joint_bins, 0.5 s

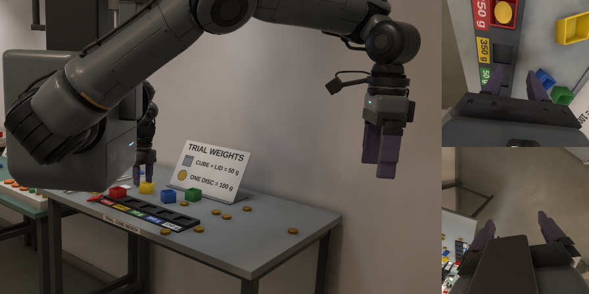R joints 133 6 -135 64 -78 54 136, 590 -152 419, 0 0 -100, 0 -100 0, 94. L joints 68 135 -110 95 -53 12 15, -42 714 97, 0 0 -100, 59 81 0, 50. Torso joints 478. Base. Camera 363 -933 595, -6 98 -20, 100 7 5

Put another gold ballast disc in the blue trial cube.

128 128 128 128 128 128 128 255 131 98 154 153 110 105 171 135 129 128 128 128
